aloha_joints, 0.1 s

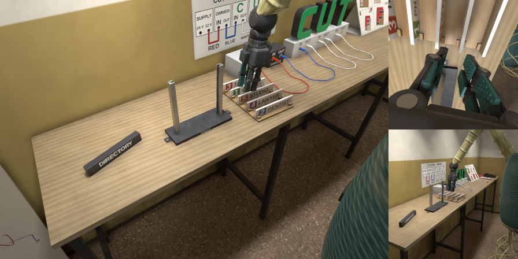R joints 149 7 -2 117 3 -29 -80, 665 -257 124, 6 11 -99, -95 31 -2, 30. Torso joints 635. Base. Camera 161 385 613, 60 -45 -66, -64 -77 -5
[2.593, 0.131, -0.037, 2.042, 0.055, -0.499, -1.405, 0.27, 0.635, 0.000, 0.000, 0.000]

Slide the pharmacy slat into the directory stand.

[2.522, 0.127, -0.074, 1.934, 0.002, -0.556, -1.444, 0.27, 0.635, 0.000, 0.000, 0.000]
